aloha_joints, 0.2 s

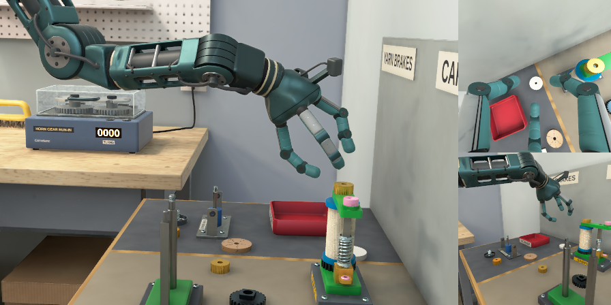R joints 43 31 66 55 -46 95, 603 -378 168, 52 -32 -79, -85 -27 -45, 60, tips 0 -38 152, 33 19 152, -33 19 153. Torso joints 811. Camera 105 -1197 365, 36 91 -20, 93 -36 3
[0.755, 0.544, 1.150, 0.968, -0.805, 1.651, 0.40, 0.000, -0.038, 0.152, 0.033, 0.019, 0.152, -0.033, 0.019, 0.153, 0.811]

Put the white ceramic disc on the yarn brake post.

[0.728, 0.625, 0.971, 1.192, -0.625, 1.409, 0.40, 0.000, -0.037, 0.152, 0.033, 0.019, 0.152, -0.033, 0.019, 0.152, 0.811]
